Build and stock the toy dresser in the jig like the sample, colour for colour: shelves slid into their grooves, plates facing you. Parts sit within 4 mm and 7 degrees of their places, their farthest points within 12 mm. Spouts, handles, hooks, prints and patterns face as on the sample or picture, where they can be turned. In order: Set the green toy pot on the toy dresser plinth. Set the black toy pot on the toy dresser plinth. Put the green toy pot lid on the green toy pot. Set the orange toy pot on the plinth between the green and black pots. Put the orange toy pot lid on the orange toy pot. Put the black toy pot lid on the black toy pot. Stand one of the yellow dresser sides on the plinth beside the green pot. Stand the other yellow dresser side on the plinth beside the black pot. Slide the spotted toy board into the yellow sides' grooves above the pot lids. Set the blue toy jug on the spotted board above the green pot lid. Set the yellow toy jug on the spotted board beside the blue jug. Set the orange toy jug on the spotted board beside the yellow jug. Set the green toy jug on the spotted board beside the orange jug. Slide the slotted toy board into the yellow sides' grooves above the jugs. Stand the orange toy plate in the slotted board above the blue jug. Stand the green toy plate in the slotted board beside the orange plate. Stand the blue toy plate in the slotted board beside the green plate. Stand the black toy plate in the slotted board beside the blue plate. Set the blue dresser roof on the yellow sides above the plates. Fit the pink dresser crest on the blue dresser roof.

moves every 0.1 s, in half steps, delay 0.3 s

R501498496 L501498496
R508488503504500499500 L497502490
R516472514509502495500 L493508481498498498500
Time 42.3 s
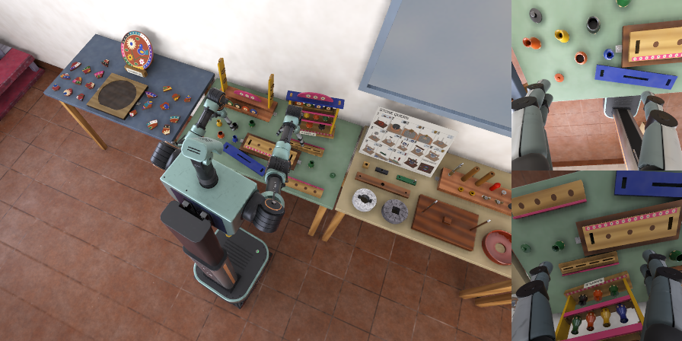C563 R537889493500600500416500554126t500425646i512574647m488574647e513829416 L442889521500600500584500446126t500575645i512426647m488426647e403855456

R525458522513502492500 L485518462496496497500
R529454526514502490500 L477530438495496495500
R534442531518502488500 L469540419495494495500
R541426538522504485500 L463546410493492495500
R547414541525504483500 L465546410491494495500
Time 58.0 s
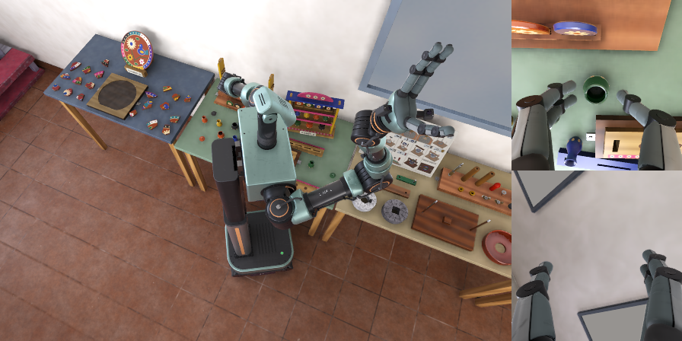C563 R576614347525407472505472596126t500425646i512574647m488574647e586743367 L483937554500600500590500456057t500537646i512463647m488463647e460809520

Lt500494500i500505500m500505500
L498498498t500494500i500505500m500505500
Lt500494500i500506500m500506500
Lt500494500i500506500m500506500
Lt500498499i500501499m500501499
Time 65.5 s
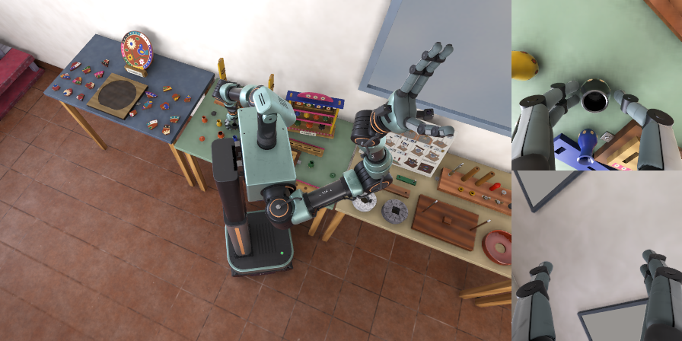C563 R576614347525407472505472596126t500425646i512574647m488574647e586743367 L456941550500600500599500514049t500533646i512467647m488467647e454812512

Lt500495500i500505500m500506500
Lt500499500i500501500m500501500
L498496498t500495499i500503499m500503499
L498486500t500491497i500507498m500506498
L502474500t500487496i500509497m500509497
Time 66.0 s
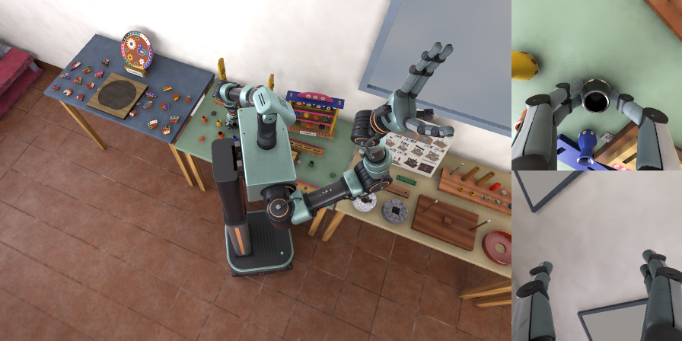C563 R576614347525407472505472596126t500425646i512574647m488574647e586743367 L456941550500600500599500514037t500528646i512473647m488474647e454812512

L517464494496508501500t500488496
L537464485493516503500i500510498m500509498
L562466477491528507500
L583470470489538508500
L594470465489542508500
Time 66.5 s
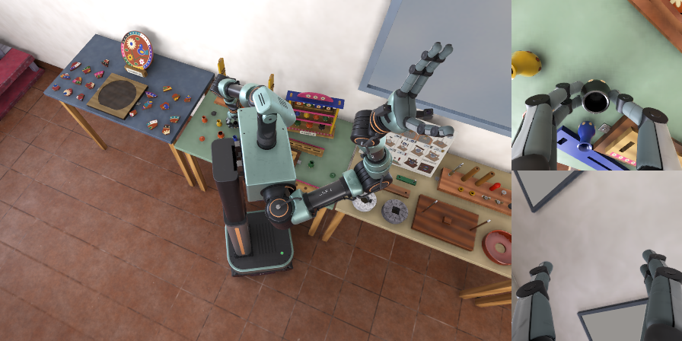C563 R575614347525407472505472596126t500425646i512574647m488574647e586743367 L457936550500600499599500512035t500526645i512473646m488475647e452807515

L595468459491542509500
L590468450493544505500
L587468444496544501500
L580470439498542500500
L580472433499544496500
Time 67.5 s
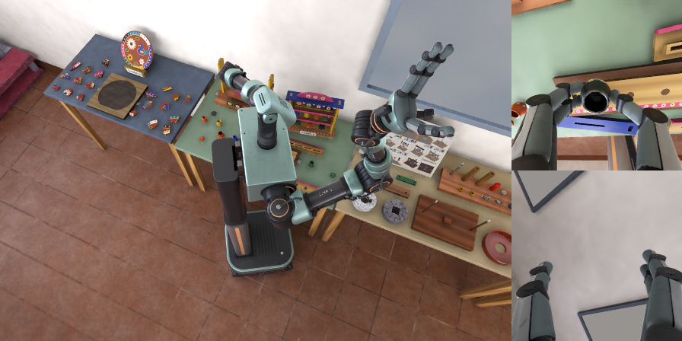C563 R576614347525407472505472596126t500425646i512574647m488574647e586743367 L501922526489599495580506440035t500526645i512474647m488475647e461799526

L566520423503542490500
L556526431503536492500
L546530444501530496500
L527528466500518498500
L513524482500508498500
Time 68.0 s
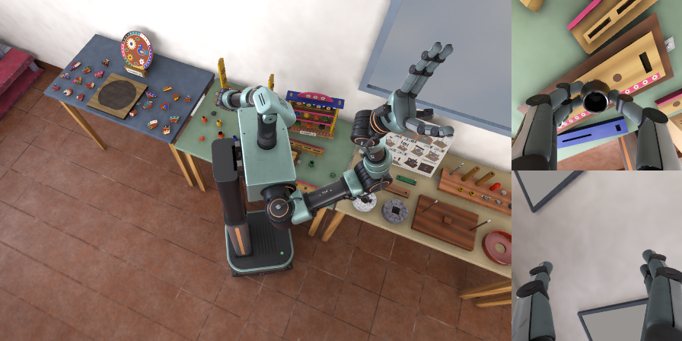C563 R575614347525407472505472596126t500425646i512574647m488574647e586743367 L520924506498600499549500413035t500526645i512474647m488475647e457820507

L501514494
L498504498
L496500499500500500500
hold
hold
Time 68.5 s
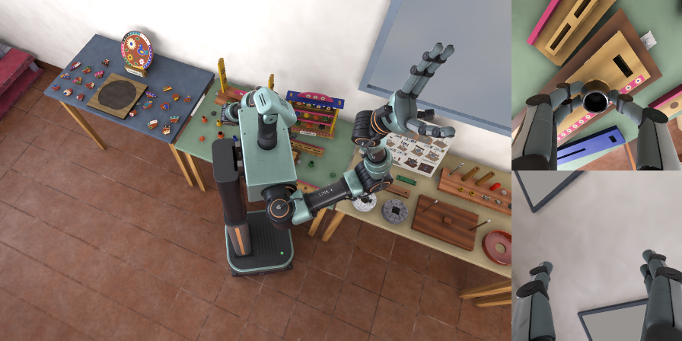C563 R576614347525407472505472596126t500425646i512574647m488574647e586743367 L528931497500600500536500407035t500526645i512474647m488475647e460831493

L496506497500500502500
L494514499501498504500
L496516499
L498512500
L498506498
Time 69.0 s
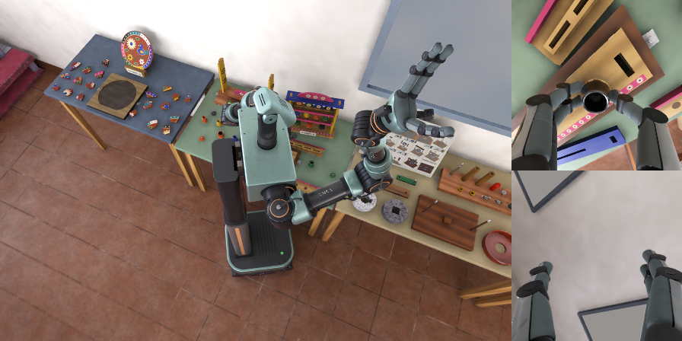C563 R576614347525407472505472596126t500425646i512574647m488574647e586743367 L528932497499600500536500407035t500526645i512474647m488475647e460832492

hold
hold
hold
hold
hold
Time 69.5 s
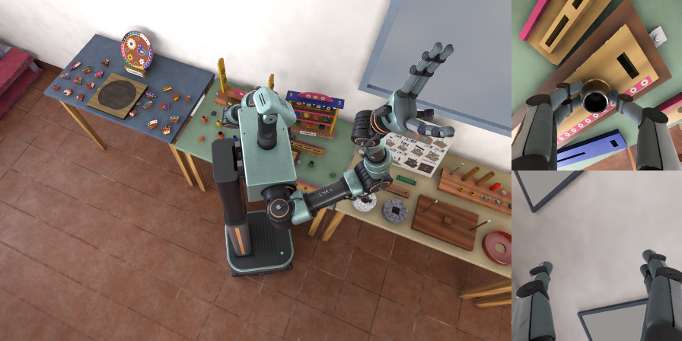C563 R576614347525407472505472596126t500425646i512574647m488574647e586743367 L527935497498600500536501407035t500526645i512474647m488475647e462834490

L498498502
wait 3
L498500498t500494499i500505499m500505499
Lt500501500i500501500m500501500
Lt500502500i500498500m500498500
Lt500503500i500497500m500497500
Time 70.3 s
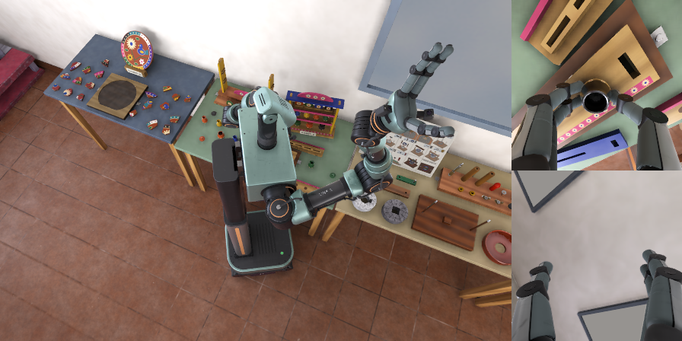C563 R576614347525407472505472596126t500425646i512574647m488574647e586743367 L527935498498600500536501407035t500526645i512474647m488475647e462833491

L498488500t500503500i500496500m500496500
L500472500t500505500i500494500m500494500
L502456498i500496500
L510446497
L535452493500498500500
L564462489500496498500
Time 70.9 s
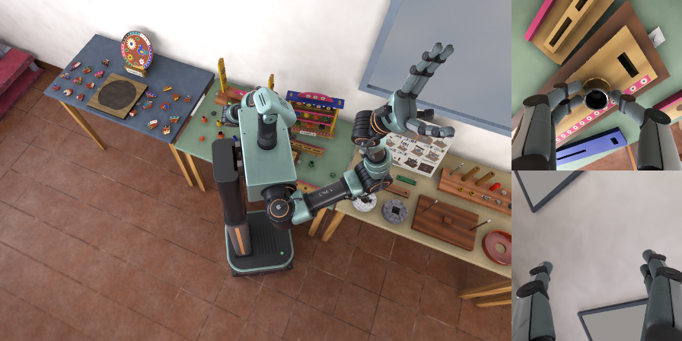C563 R576614347525407472505472596126t500425646i512574647m488574647e586743367 L527933498498600500536501407044t500531645i512469647m488471647e461832492

L587472484500496498500
L598480480500496498500
L598488476500494498500
L601492472500494498500
L595498469498494498500
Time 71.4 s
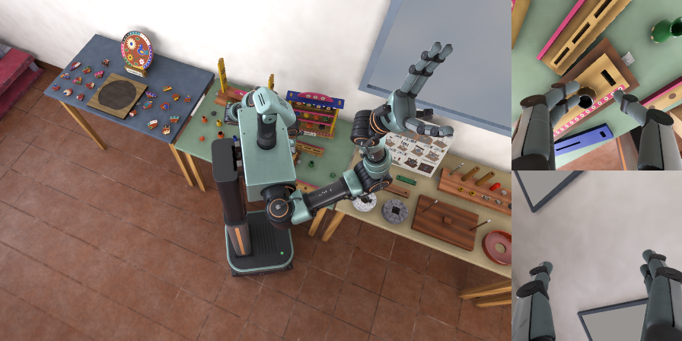C563 R575614347525407472505472596126t500425646i512574647m488574647e586743367 L537922496499600500538501408049t500534645i512467647m488467647e466835493

L594504463
L591510457500496498500
L590512450500496498500
L583516443
L580520439500498500500
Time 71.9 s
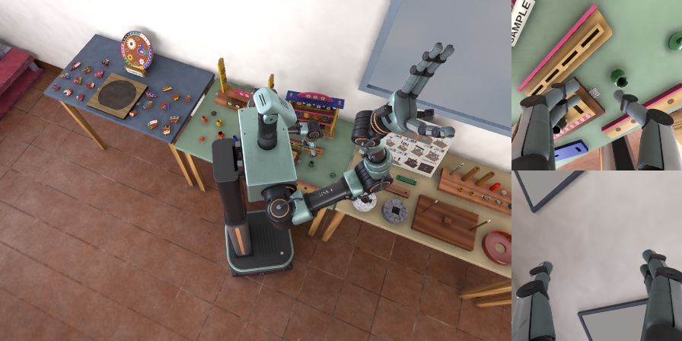C563 R576614347525407472505472596126t500425646i512574647m488574647e586743367 L566921488500600499543499410049t500534645i512467647m488467647e489846480

L576524434
L571526431500498500500
L560528436500498500500
L551530443502498500500
L532528462502498500500
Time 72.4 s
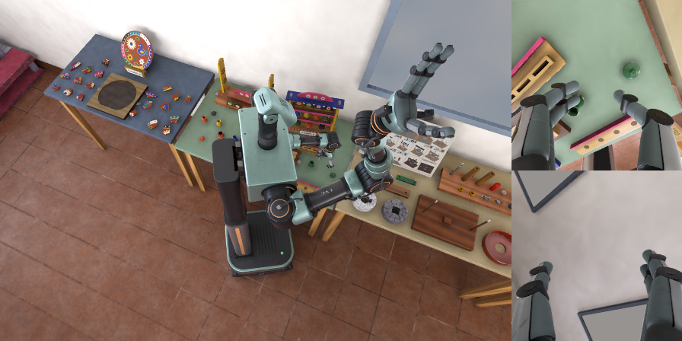C563 R576614347525407472505472596126t500425646i512574647m488574647e586743367 L590927473500600499545499411049t500534645i512467647m488467647e513848465

L515524480
hold
L498502500
hold
hold
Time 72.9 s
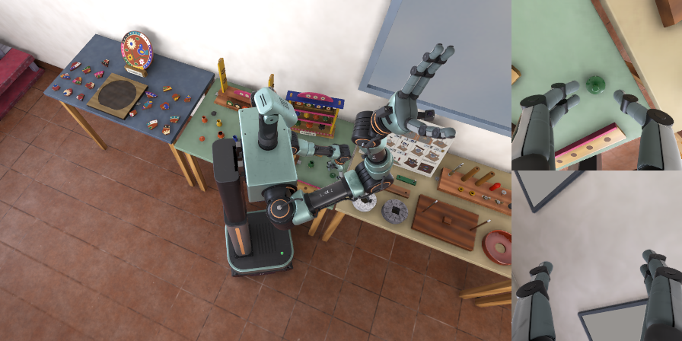C563 R576614346525408472505472596126t500425646i512574647m488574647e586743367 L601934461499600500546500411049t500534645i512467647m488467647e529843458

L496504501t500497500i500503500m500503500
L496512501500500498500t500495499i500505499m500505499
L496524501t500497500i500503500m500503500
L496530501t500494499i500506499m500506499
L498526502t500501500i500501500m500499500
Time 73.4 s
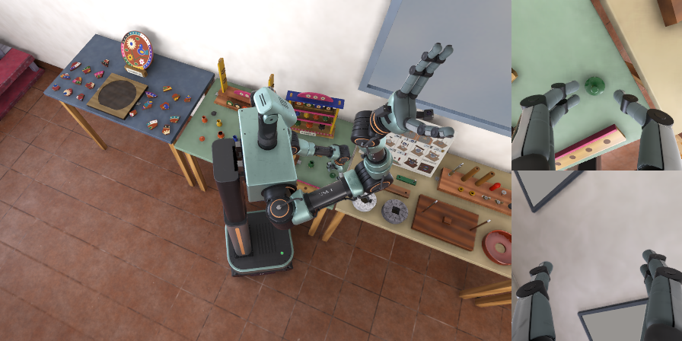C563 R575614347525407472505472596126t500425646i512574647m488574647e586743367 L601935461500600500546500411049t500534645i512467647m488467647e529843458

L498516500i500499500m500499500
L498506500i500498500
hold
hold
hold
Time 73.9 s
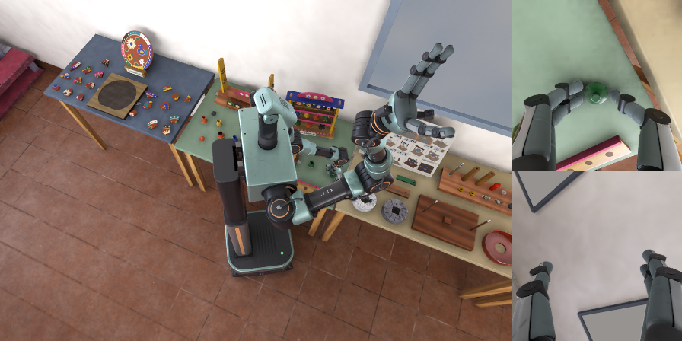C563 R576614347525407472505472596126t500425646i512574647m488574647e586743367 L601942461500600500547500411041t500530645i512472646m488472646e533841459

Lt500497501i500503501m500503501
Lt500496501i500504501m500504501
Li500504500
Lt500495500i500505500m500505500
Lt500494500i500506500m500506500
Lt500494500i500505500
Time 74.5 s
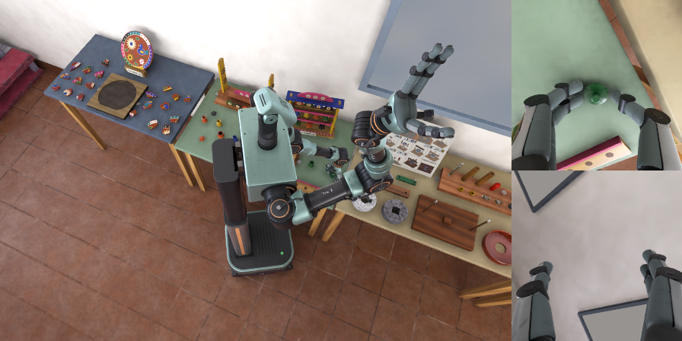C563 R576614346525407472505472596126t500425646i512574647m488574647e586743367 L601942461500600500547500412039t500529646i512472647m488472647e533841459

Lt500494500i500505500m500506500
L496502497t500498499i500502499m500501499
Lt500495498i500504498m500504498
Lt500492497i500507498m500506498
Lt500491497m500507498
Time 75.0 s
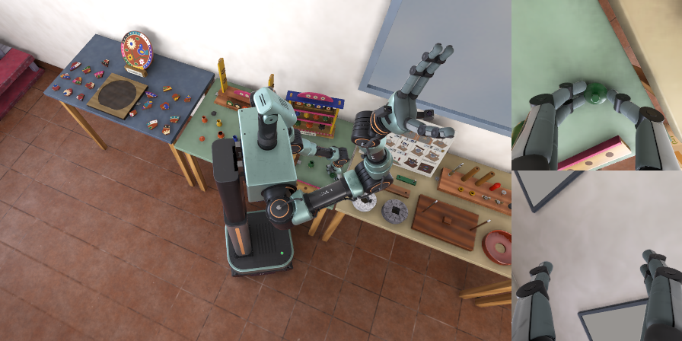C563 R576614346525407472505472596126t500425646i512574647m488574647e586743367 L601942461500600500546500411030t500523646i512477647m488476647e533841459

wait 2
L496492499t500492498m500506499
L496482499
L498476498
L496476497
L496484499
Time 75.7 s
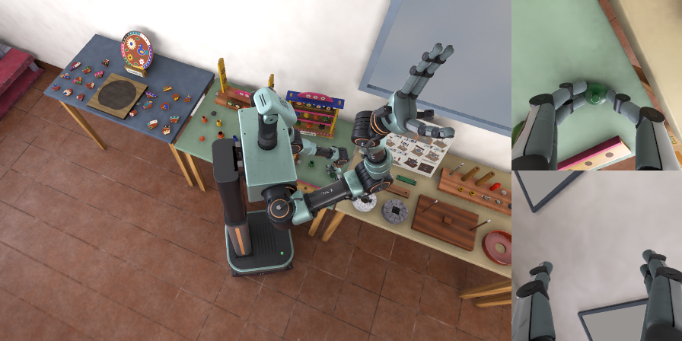C563 R576614346525407472505472596126t500425646i512574647m488574647e586743367 L601942461500600500547500411028t500523645i512478647m488477646e533842459

hold
hold
hold
hold
hold
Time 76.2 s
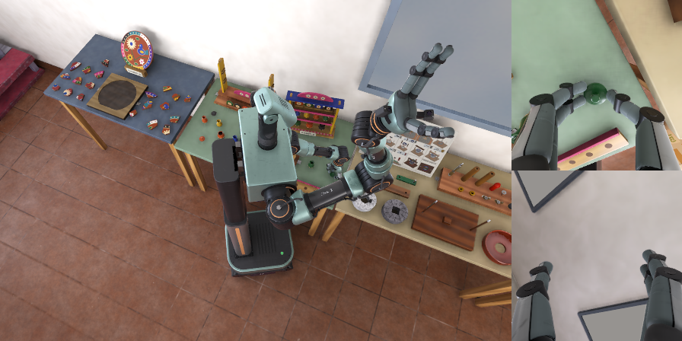C563 R576614346525407472505472596126t500425646i512574647m488574647e586743367 L601938461500600500546500411028t500523646i512478647m488477647e529843459

L498488502
L497476504500498500500
L495456507
L492438511500496502500
L492424515500494502500
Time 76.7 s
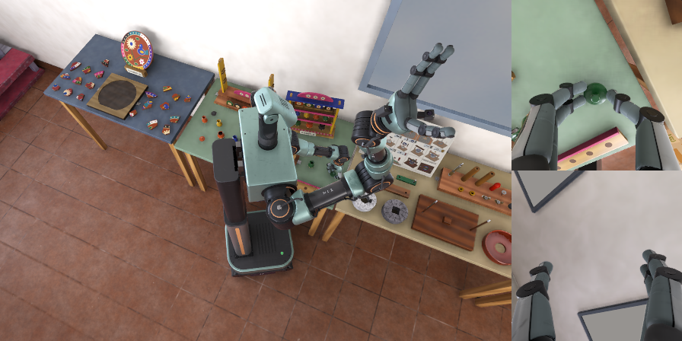C563 R576614347525407472505472596126t500425646i512574647m488574647e586743367 L601936461500600500547500412028t500523646i512478647m488477647e529843459

L491414517500494500500
L490420515500496500500
L490430513500496500500
L493450509
L495468505500498500500
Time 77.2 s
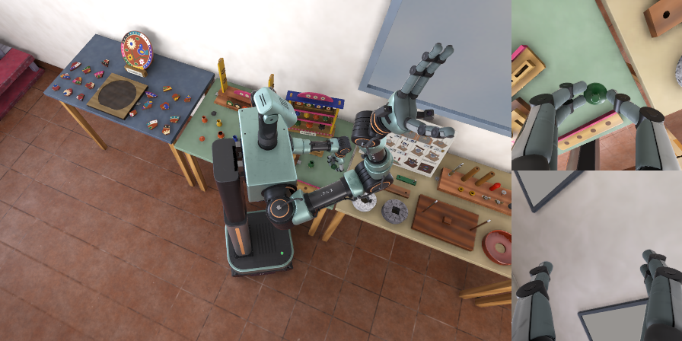C563 R576614347525407472505472596126t500425646i512574647m488574647e586743367 L599918465500600500550500414028t500523646i512478647m488477647e522845459

hold
hold
L498498500
hold
hold
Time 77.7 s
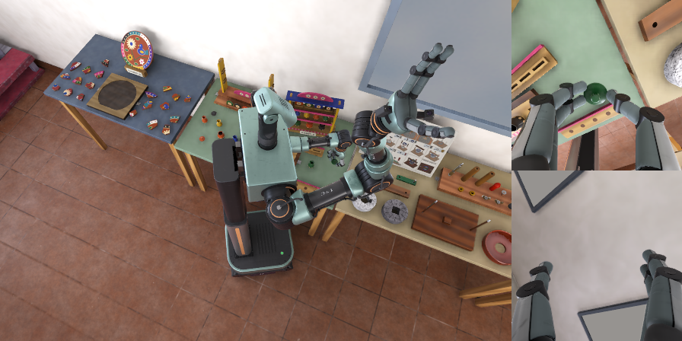C563 R576614347525407472505472596126t500425646i512574647m488574647e586743367 L598909467500600500552500415028t500523646i512478647m488477647e519846459

B495502502
B485506505
B474510508
B463514511
B454518515
B447520517
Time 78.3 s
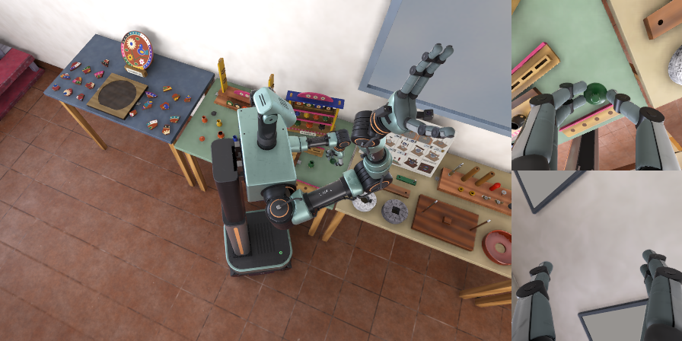C563 R575615347526408472504472596126t500425646i512574647m488574647e584743369 L595909468500600500553500415028t500523646i512478647m488477647e516846460

B442522519
B440523519
B438524520
B438523520
B441522519
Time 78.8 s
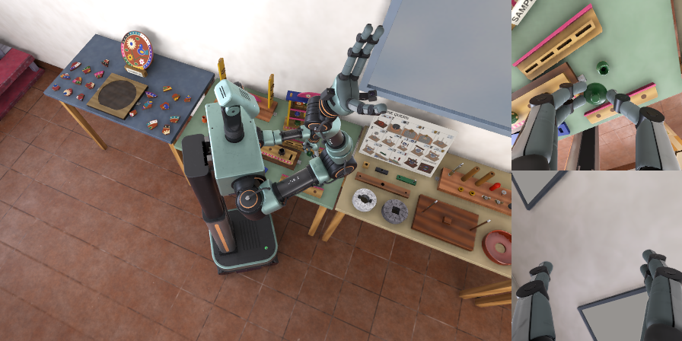C563 R546614361527407474498472596126t500425646i512574647m488574647e559742380 L561908482500600500558500418028t500523646i512478647m488477647e486846467

B445521518
B451518516
B458516514
B466513511
B478509507
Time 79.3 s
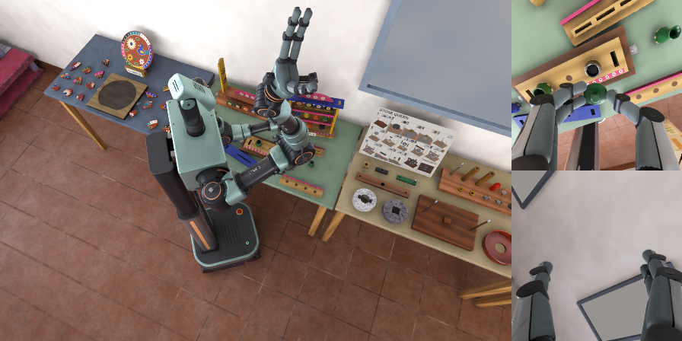C563 R516614373529407476491472596126t500425646i512574647m488574647e527743393 L522908495500600500563499423028t500523646i512478647m488477647e448846475

B488505504
hold
hold
hold
hold
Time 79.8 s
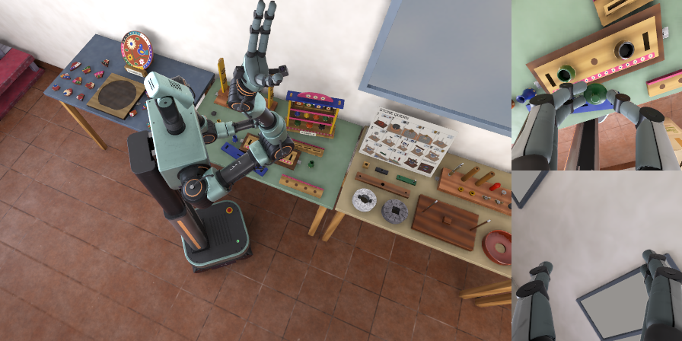C563 R502614378530407477488472595126t500425646i512574647m488574647e511743399 L505908499501600500566499425028t500523646i512478647m488477647e429846478

hold
hold
hold
hold
hold
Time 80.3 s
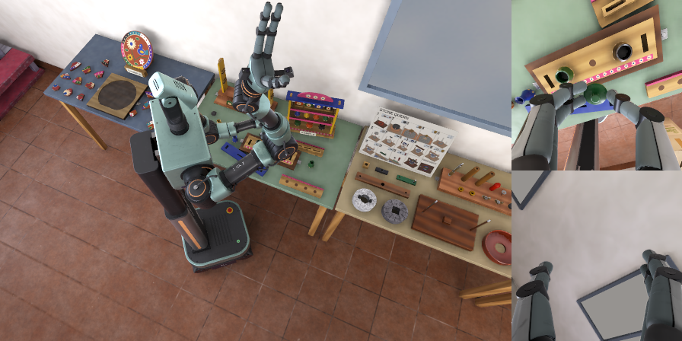C563 R505614377530407477488472595126t500425646i512574647m488574647e511743399 L507909499500600500566500425028t500523646i512478647m488477647e429846478

hold
R496498497 L491504507500498500500
L479512517500494500500
L465528535502488498500
L455542548502484498500
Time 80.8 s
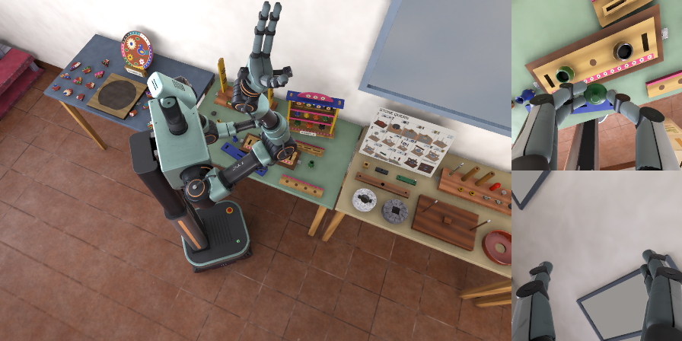C563 R505614377530408477488472595126t500425646i512574647m488574647e511743399 L507909499500600500566500425028t500523646i512478647m488477647e429846478

L450554553502482498500
L454556550502484498500
L469546532502490500500
L486532514502494500500
L495514503
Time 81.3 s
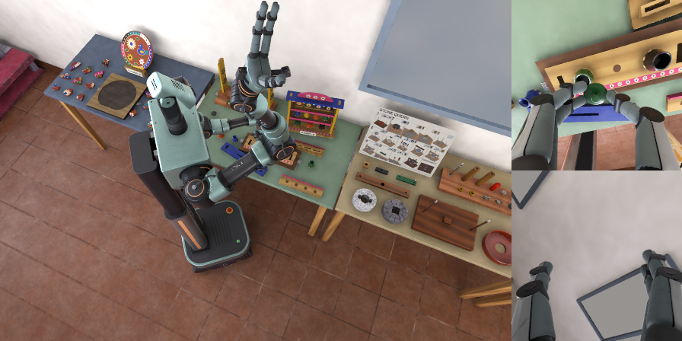C563 R504614377530407477488472595126t500425646i512574647m488574647e511742399 L496919510501600501575500434028t500523646i512478647m488477647e422847486

L498502500
hold
hold
L496506499
L496512499
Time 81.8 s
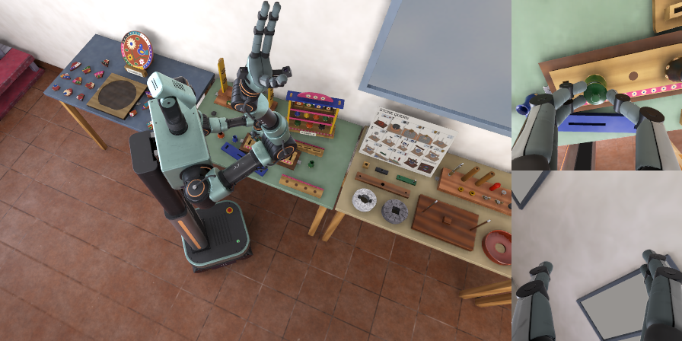C563 R505614377530407477488472595126t500425646i512574647m488574647e511743399 L494925513501600502577501437028t500523646i512478647m488477647e419847489

L496512497
L498510498
hold
hold
L498498500
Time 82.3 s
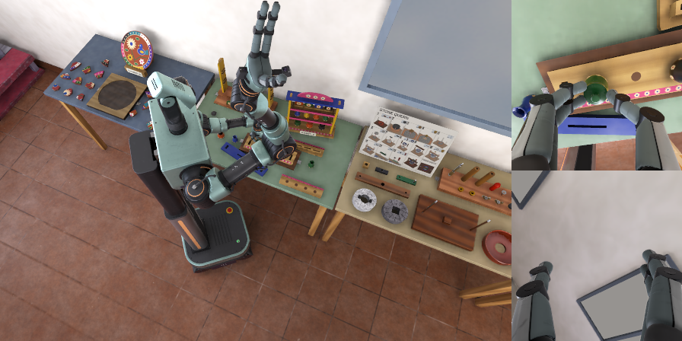C563 R504614377530407477488472595126t500425646i512574647m488574647e511743399 L493928513501600502577501437028t500523646i512478647m488477647e420847489

hold
Lt500494498i500505498m500504499
L498500500t500498500i500502500m500502500
Lt500501500i500499500m500499500
Lt500502500i500498500m500498500
L498498498t500503500i500497500m500496500
L500486498t500504500i500496500m500495500
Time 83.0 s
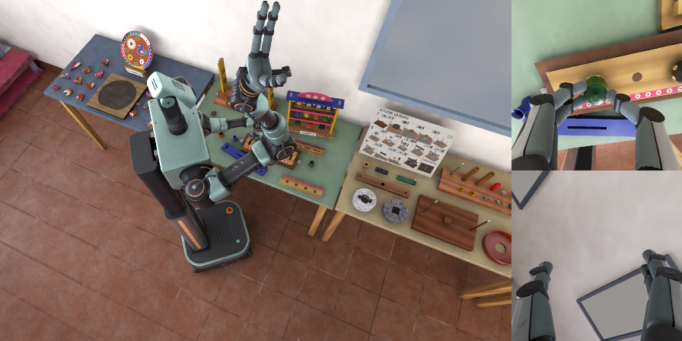C563 R504614377530407477488472595126t500425646i512574647m488574647e511743399 L493929513501600502577501437029t500523646i512478647m488477647e420847489

L498472498t500512500i500488500m500488500
L494458499t500517500i500483500m500484500
L485452504m500487500
L462462513498504500500
L436478521496506497500
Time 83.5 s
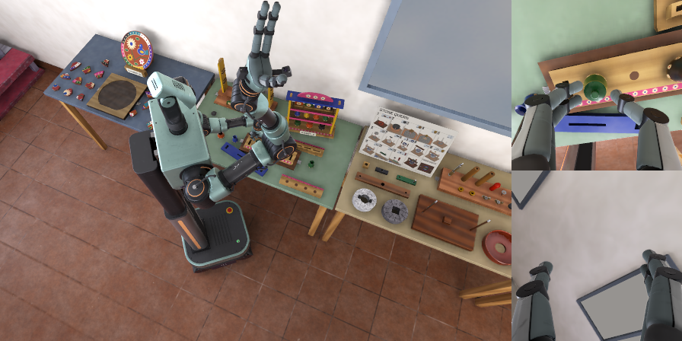C563 R504614377530407477488472595126t500425646i512574647m488574647e511743399 L493925513501600502577501437045t500531646i512470647m488468647e419848489

L413492528496506497500
L404498533498506500500
L400506534500506502500
L400510534500506502500
L402514532500506502500
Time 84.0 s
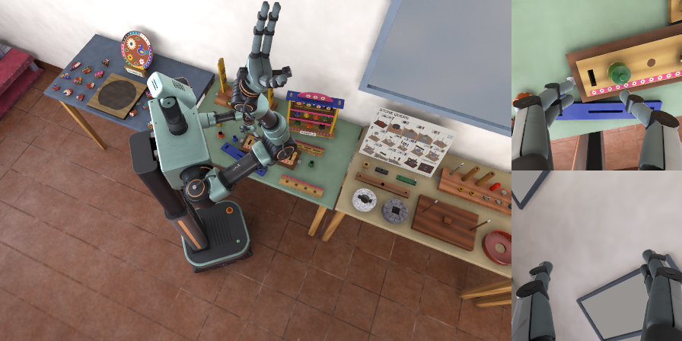C563 R504614377530407477488472595126t500425646i512574647m488574647e511743399 L478919518502600500575499434067t500543646i512458647m488458647e404847494

L402516534500506502500
R499500496 L402522534500506502500
L407526531500506500500
L413532530500506500500
L426534526500506500500
